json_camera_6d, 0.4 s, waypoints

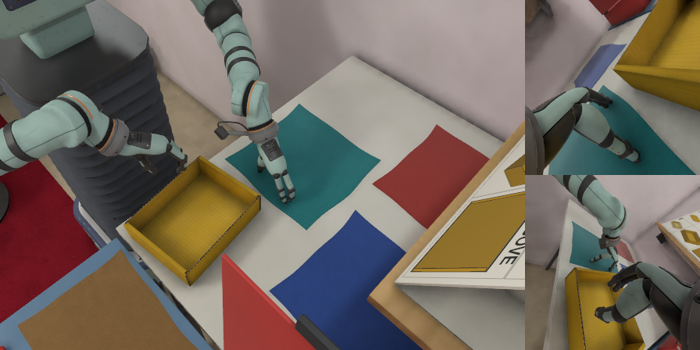R -189 -16 815, 14 56 82, 99 -15 -7, 40, tips 13 13 104, 18 65 105, 3 66 105. L 24 20 931, 2 59 80, -57 -65 50, 81, tips 14 11 103, 18 -88 105, 4 -90 105. Base. Camera 780, -1 -58 -81
{"right": {"position": [-0.189, -0.016, 0.815], "rotation": [-0.083, -0.814, 0.575, 0.987, -0.148, -0.068], "gripper": 0.040, "thumb": [0.013, 0.013, 0.104], "index": [0.018, 0.065, 0.105], "middle": [0.003, 0.066, 0.105]}, "left": {"position": [0.024, 0.020, 0.931], "rotation": [-0.823, 0.468, -0.322, -0.567, -0.654, 0.501], "gripper": 0.081, "thumb": [0.014, 0.011, 0.103], "index": [0.018, -0.088, 0.105], "middle": [0.004, -0.090, 0.105]}, "base": [0.000, 0.000, 0.000]}

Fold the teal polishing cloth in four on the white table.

{"right": {"position": [-0.189, -0.016, 0.815], "rotation": [-0.083, -0.814, 0.574, 0.987, -0.148, -0.068], "gripper": 0.040, "thumb": [0.013, 0.013, 0.104], "index": [0.018, 0.065, 0.105], "middle": [0.003, 0.065, 0.105]}, "left": {"position": [0.024, 0.018, 0.928], "rotation": [-0.823, 0.468, -0.322, -0.568, -0.654, 0.501], "gripper": 0.081, "thumb": [0.013, 0.009, 0.103], "index": [0.018, -0.089, 0.104], "middle": [0.003, -0.089, 0.105]}, "base": [0.000, 0.000, 0.000]}
